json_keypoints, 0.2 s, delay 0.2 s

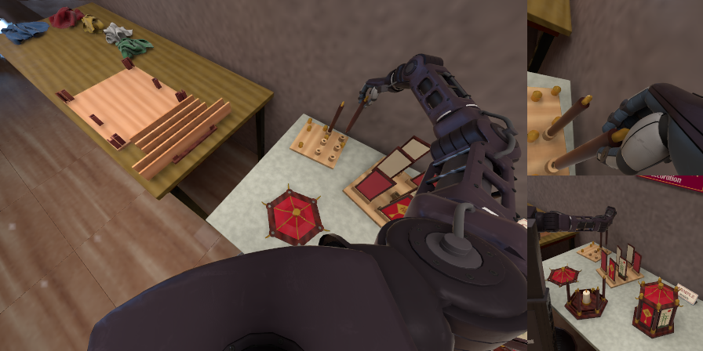R 569 -495 245, 0 -1 -100, 100 2 0, 12, tips 12 26 104, 20 51 105, 5 51 105, -8 36 47, -18 35 43. Base. Camera 115 -17 694, 46 -10 -88, -21 -98 0
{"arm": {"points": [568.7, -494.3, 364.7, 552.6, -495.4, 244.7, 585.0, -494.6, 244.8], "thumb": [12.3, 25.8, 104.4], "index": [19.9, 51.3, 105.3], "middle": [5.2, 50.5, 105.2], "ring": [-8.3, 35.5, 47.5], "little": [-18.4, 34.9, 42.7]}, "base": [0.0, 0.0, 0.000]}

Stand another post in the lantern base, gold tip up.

{"arm": {"points": [489.0, -442.2, 375.5, 479.2, -445.6, 255.6, 497.4, -437.4, 255.5], "thumb": [13.3, 35.0, 101.5], "index": [18.8, 45.2, 103.5], "middle": [5.1, 46.5, 103.3], "ring": [-8.3, 36.4, 46.6], "little": [-17.9, 34.2, 43.5]}}
